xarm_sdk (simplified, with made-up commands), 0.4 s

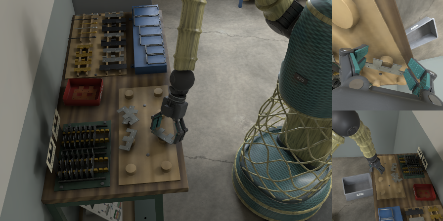R 727 -172 29, 39 11 -92, -25 97 1, 99. Camera 1198 470 1038, -40 -54 -74, -80 60 -1
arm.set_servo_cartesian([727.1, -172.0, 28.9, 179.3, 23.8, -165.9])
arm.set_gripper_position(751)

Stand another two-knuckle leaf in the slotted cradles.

arm.set_servo_cartesian([730.5, -174.7, 57.7, 179.8, 19.9, -159.9])
arm.set_gripper_position(684)
